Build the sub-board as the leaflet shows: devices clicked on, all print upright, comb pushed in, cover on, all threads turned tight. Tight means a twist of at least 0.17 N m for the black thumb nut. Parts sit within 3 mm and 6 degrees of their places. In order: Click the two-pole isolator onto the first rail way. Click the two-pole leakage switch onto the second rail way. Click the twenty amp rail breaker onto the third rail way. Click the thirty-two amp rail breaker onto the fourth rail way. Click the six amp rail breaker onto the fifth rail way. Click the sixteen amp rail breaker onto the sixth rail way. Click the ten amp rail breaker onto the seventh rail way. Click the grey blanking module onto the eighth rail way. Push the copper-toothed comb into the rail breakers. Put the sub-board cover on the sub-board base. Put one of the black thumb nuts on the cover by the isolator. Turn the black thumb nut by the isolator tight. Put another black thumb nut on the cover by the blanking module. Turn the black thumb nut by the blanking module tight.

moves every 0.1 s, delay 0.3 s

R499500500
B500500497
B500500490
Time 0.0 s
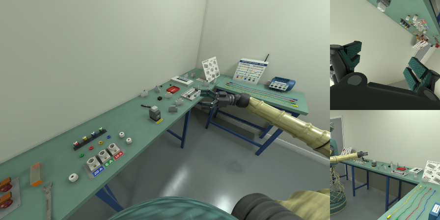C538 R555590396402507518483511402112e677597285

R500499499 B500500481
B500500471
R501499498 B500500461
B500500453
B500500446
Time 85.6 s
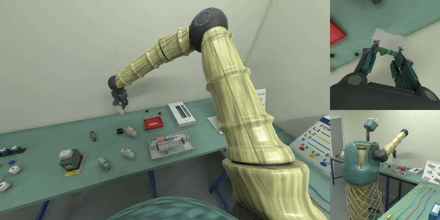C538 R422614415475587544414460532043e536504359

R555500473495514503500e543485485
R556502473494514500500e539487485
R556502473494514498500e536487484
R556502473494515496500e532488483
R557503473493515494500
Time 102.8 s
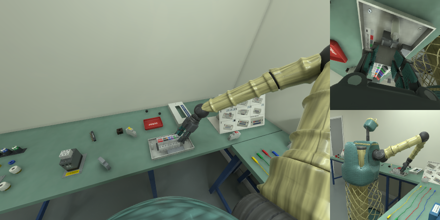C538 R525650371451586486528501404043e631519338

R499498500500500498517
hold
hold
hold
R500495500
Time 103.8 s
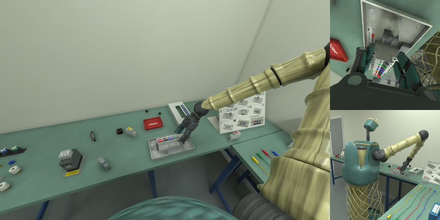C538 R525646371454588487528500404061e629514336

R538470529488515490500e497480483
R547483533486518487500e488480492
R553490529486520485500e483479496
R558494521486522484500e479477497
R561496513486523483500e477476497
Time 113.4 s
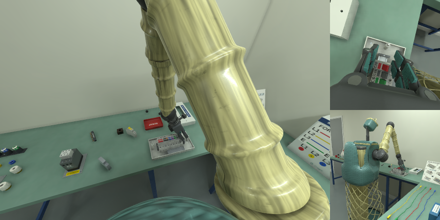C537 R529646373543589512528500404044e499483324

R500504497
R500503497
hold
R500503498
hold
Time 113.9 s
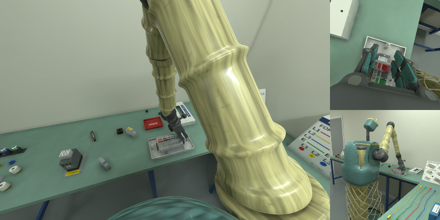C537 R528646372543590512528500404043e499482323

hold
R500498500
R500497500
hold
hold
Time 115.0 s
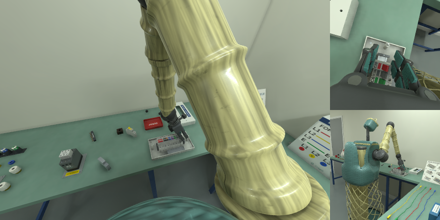C538 R529645372543589512528500404043e499481321

R501473500499500500500
R500487501
hold
R500500500
hold
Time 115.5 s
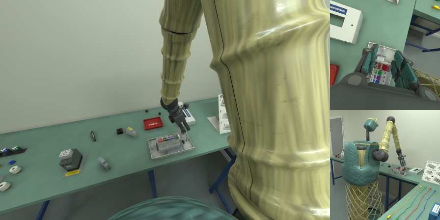C537 R529626372543590512529500404043e515467311

hold
hold
hold
R500500499
hold
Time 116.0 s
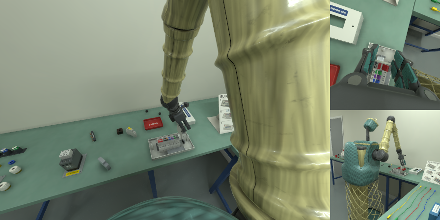C538 R529625372543589512528499404043e516467310

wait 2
R499508499502500501500
R499517499503500502500
R498527499e479516514
R497533500
R499534500
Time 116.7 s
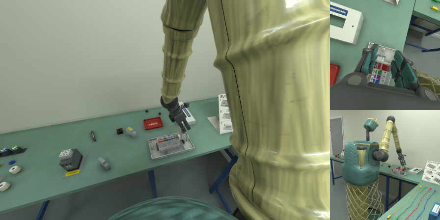C538 R529626372543590513528500404043e514467310

R499530500
R500525499e480520515
R501522499e487517515
R502518501e494513514
R503516501e494512511
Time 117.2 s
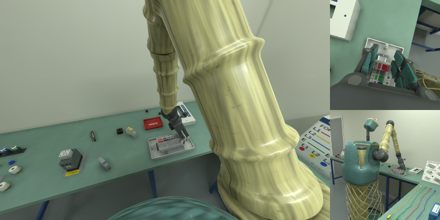C538 R529643371542590514528502404043e500479319

R504517501e490513508
R504515501e487512505
R502508500e488507500
R501500500e493501495
R501499500e495500496
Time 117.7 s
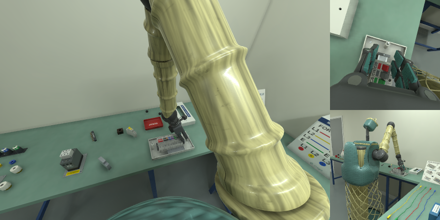C537 R529648372541590514528502404043e501482326

Re495500498
R500498500
hold
hold
hold
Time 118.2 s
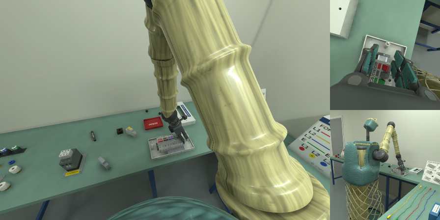C538 R529647371541590514528502404043e501482324

R501497500
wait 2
R501497500501500500517
hold
R500498500
hold
R499496500
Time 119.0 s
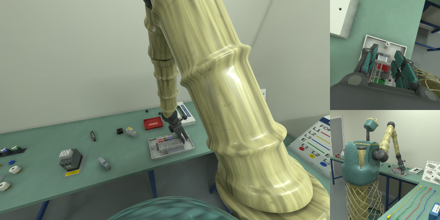C538 R529647371541590514528502404052e501482323

R500487499
R499473499e525478486
R496458500500499501500e542468478
R483456504499497505507
R462466508499494511500
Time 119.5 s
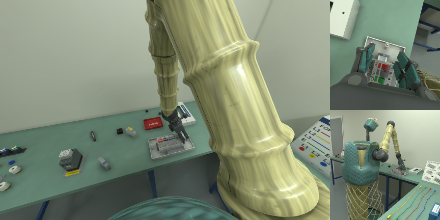C538 R529643371541590514529502404061e502479321

R446479511499491514500e546487498
R438489510500490516500e538496508
R437494504500489516500e530500512
R437495496499489515500
R437496487498489514500
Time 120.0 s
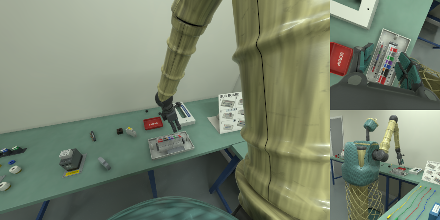C538 R510625375524595517538507408068e526465313

R438498480498488512500e507504509
R440499474498488511500e504506510
R442500470496489510500e502508513
R444501467494488508500e502511519
R445502465493488507500e502516525
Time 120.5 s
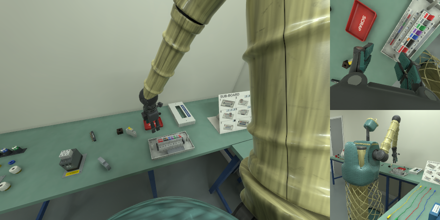C538 R477622369497598517554516417068e535466318

R446504466491488507500e503522533
R446505466489487506500e503530542
R448506469487487506500e503539549
R449508474485488505500e502548553
R450509477483489505500e498556555
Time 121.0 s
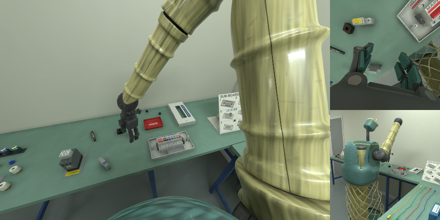C537 R448622350482598503569514429068e534473327

R450510480482490506500e495562554
R455516481484491505500e488561546
R463524481488493504500e481554534
R473526483492496503500
R485523487
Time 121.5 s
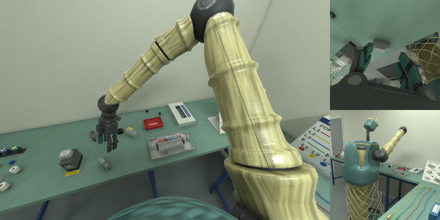C538 R421626337477593472582503442068e532498353

R494515492
R498506496500500501500
hold
hold
R500501500
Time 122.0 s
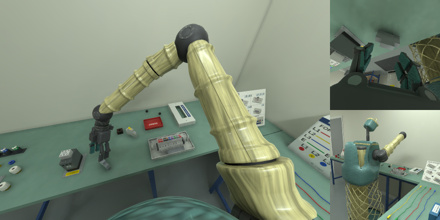C538 R411637331476589462585500447068e523515363

hold
R499501499
R498505497
R497510494500500500487
R495517491
R494522489e485512502
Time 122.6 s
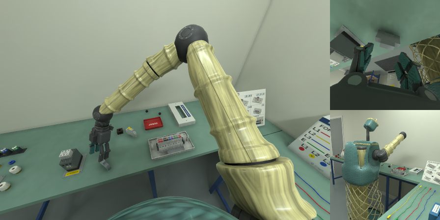C538 R411637331476589462585500447068e522515363

R494521490
R496514494
R498507497
hold
hold
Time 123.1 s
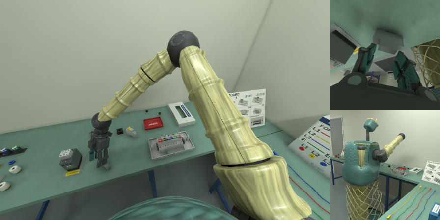C538 R408646326476589462585500447055e516520363

R500499500500500500479
hold
hold
hold
hold
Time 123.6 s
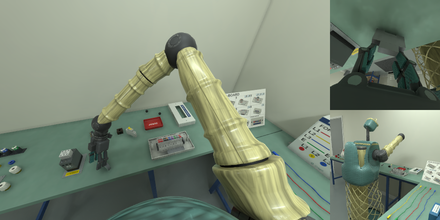C538 R408648325476589462585500447053e514520363

hold
R500492500
R500481500
R500465499e515482495
R502451500501499501500
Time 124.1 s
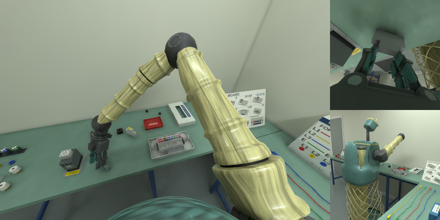C538 R408648325476589462585500447043e514520363

R509445503504496502500
R519447507509491502500e532463484
R535462514516483504500
R550479521523475505500
R555490526525471503500e539465477
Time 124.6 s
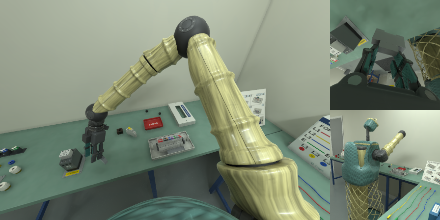C538 R410628326475590464586503449043e523508358

R555493529525469501500e539473480
R553496533523468498500e539483486
R552496537521467496500e540491492
R550498539517467493500e540499498
R550499540515467491500e540504500
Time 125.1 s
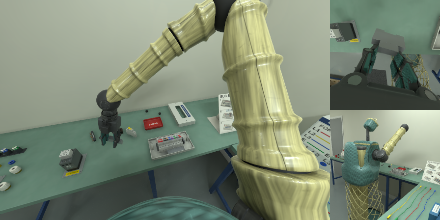C537 R434615338478597491598522497043e545489348

R550500538512468489500e540507502
R552501535510469488500e540509502
R554502533507469487500e539511501
R555503531504470485500e537511500
R557504528502471483500e533511498
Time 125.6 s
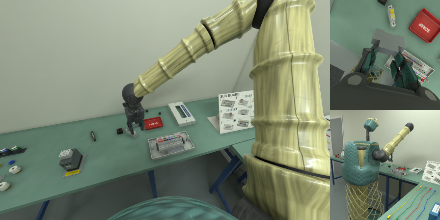C538 R462613359488599512581503559043e569489347

R558504523500471482500e531509497
R560505515498472481500e528507495
R562505507496472479500e523504494
R563507499493473478500e519503493
R561507493490475478500e515501493
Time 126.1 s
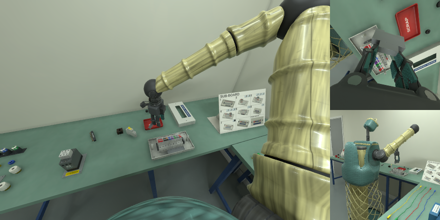C538 R492615374506598517534482592043e590496346

R556509490489478479500e510501495
R547511490490482482500e505502499
R529515494494489488500e499504504
R512517498e494505508
R502511500499499498500e494504507
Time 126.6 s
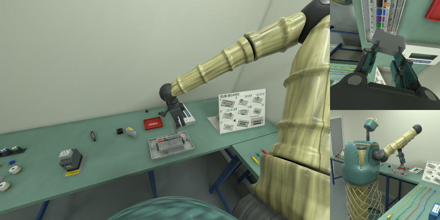C538 R522618375532594515485489598043e602498342

R500504499
R500500499
hold
hold
hold
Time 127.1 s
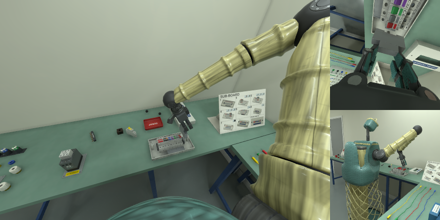C538 R533624373543589513471500596043e601500344

hold
hold
R499500500
hold
hold
hold
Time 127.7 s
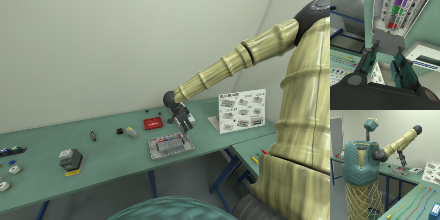C538 R533624373543589513471500596043e601500344

R500507499
R499516499501500501500
R498526499e493512513
R498532499e490516517
R498533500e488517518
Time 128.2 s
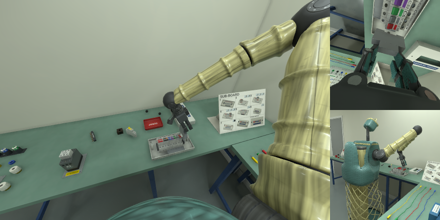C537 R532626373543589513471500596043e600500345

R499529500e489515516
R500525499e492514513
R501522499e494513511
R502518500
R502513501
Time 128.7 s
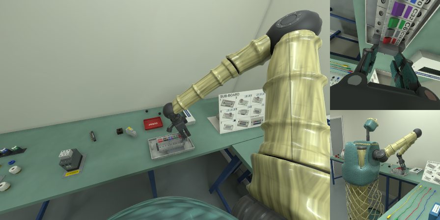C538 R532643373543589514471499596043e594508354

R502514501
R502513501
R501507500
R500500500
R499499500
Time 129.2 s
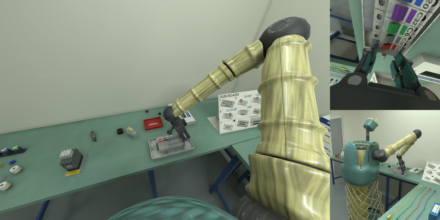C537 R532647374542590514471499596043e592511357

hold
R499499500
hold
R499499500500500500517
hold
hold
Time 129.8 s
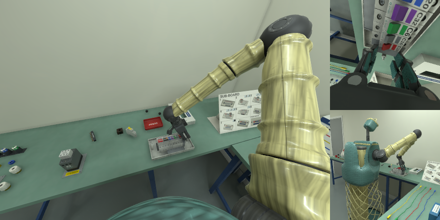C538 R532646373542589514471499596043e592510356

hold
R500498500
R500491500e506498496
R499482499e510493491
R496466500500499501500e514484483
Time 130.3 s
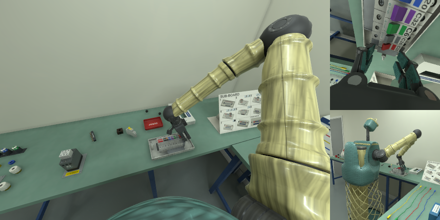C538 R532646373542590514471499596060e592510356

R490455501501499503540e517479477
R472460505504497510540e514485482
R453475510506495516540e508495493
R442486513507493519536e500502501
R438493513508493520500e495506507
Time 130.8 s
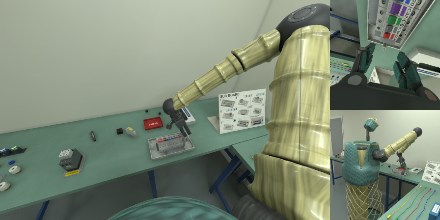C538 R530632373540590515470497595061e598503349

R436495510508493520500e490507511
R436495508508493519500e485507513
R436497506507493516500e479508515
R435497505506493515500e473508516
R435498504504493513500e468507516
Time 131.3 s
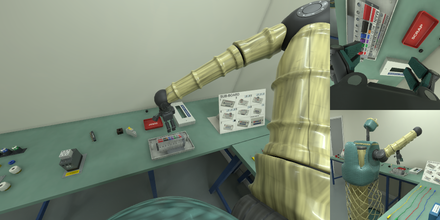C538 R500624379506595530464474590112e596503350

R436498502503493511500e463507516
R435499502503494509500e458508516
R436500502502494507500e455508515
R436501502500495504500e452508513
R436501503499495502500e449509511
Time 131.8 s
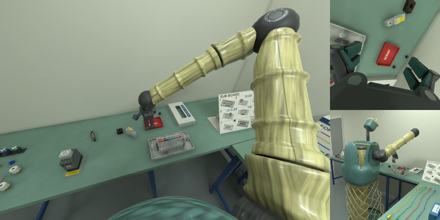C538 R469622381482591537462459583112e580506358

R436502504498495501500e447511509
R437502505497495499500e447513508
R439503505496496497500e447516507
R442504504495496496500e448520506
R446505504494496495500e451523505
